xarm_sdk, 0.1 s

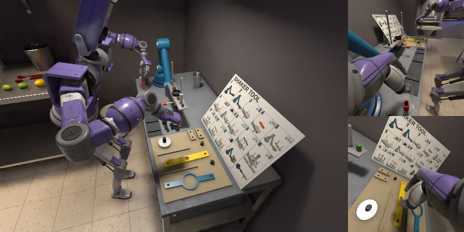R 480 -239 188, 0 0 -100, 100 8 0, 16, tips 15 25 124, 15 68 126, 6 43 74, -10 40 66. L 246 400 154, -32 -43 -84, -75 66 -5, 20, tips 15 -22 124, 15 -72 126, 6 -43 74, -10 -40 66. Base. Camera 490 -841 796, 0 76 -65, 100 0 -1
right.set_servo_cartesian([479.5, -239.0, 188.2, -179.9, -0.2, 94.7])
right.set_gripper_position(141)
right.move_thumb(15.3, 24.9, 124.4)
right.move_index(15.0, 68.3, 125.7)
right.move_middle(6.2, 43.3, 74.3)
right.move_ring(-9.9, 40.0, 66.2)
left.set_servo_cartesian([245.5, 399.6, 154.2, -176.5, -32.6, -133.3])
left.set_gripper_position(178)
left.move_thumb(15.2, -22.3, 124.3)
left.move_index(14.9, -71.6, 125.6)
left.move_middle(6.5, -43.4, 73.7)
left.move_ring(-9.8, -39.9, 65.9)
base.move(0.0, 0.0, 0.0)

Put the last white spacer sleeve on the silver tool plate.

right.set_servo_cartesian([479.6, -238.9, 188.1, -179.9, -0.1, 94.7])
right.set_gripper_position(142)
right.move_thumb(14.9, 25.0, 124.4)
right.move_index(14.9, 68.0, 125.7)
right.move_middle(6.3, 43.5, 74.2)
right.move_ring(-9.9, 40.2, 65.8)
left.set_servo_cartesian([226.6, 448.8, 134.9, -178.7, -31.6, -140.9])
left.set_gripper_position(177)
left.move_thumb(14.9, -22.0, 124.4)
left.move_index(15.4, -71.9, 125.3)
left.move_middle(6.4, -43.9, 73.8)
left.move_ring(-9.8, -40.2, 65.3)
base.move(0.0, 0.1, 0.0)
